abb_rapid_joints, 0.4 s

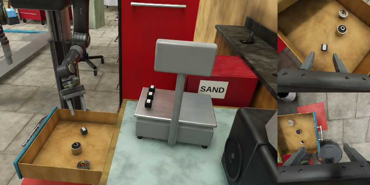R joints 61 -21 58 -4 -116 28, 596 61 444, 0 0 -100, 0 -100 0, 110. L joints -8 -7 88 -31 -56 -132, 422 276 117, 41 36 -84, 65 -76 0, 51. Torso joints 820. Camera 1263 631 754, -86 -6 -51, -9 100 3
T_ROB_R: MoveAbsJ [60.8,-20.7,57.7,-4.5,-115.5,28.1], vmax, fine, tool0;
T_ROB_R: g_MoveTo 110.0;
T_ROB_L: MoveAbsJ [-8.2,-6.5,88.4,-30.9,-55.8,-131.7], vmax, fine, tool0;
T_ROB_L: g_MoveTo 51.0;
Set_torso [820.1];

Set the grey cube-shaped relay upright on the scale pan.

T_ROB_R: MoveAbsJ [60.6,-20.7,58.0,-4.5,-115.7,28.1], vmax, fine, tool0;
T_ROB_L: MoveAbsJ [-2.1,-2.5,71.8,-31.8,-47.0,-123.7], vmax, fine, tool0;
